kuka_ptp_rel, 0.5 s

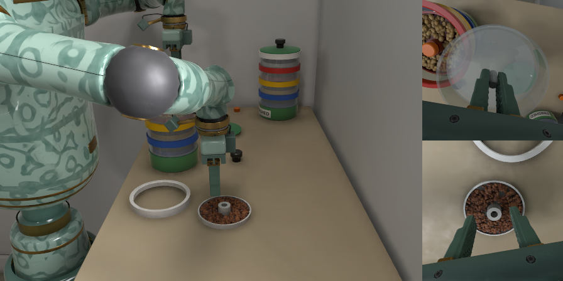R joints 90 28 -106 104 -126 87 -127, 430 -102 896, 1 0 -100, 0 100 0, 48. L joints 97 68 -85 136 133 -115 99, 336 266 1050, 0 0 -100, 13 99 0, 11. Torso joints 352. Base. Camera 432 -853 1324, -1 92 -40, 100 -1 -4

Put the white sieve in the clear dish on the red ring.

R: PTP_REL {A1 -3.10, A2 -1.84, A3 -0.80, A4 -6.55, A5 -0.09, A6 -3.26, A7 -2.52}
L: PTP_REL {A1 1.66, A2 -8.82, A3 -1.57, A4 1.10, A5 -0.10, A6 1.35, A7 9.20}
L: GRIP(8.6)
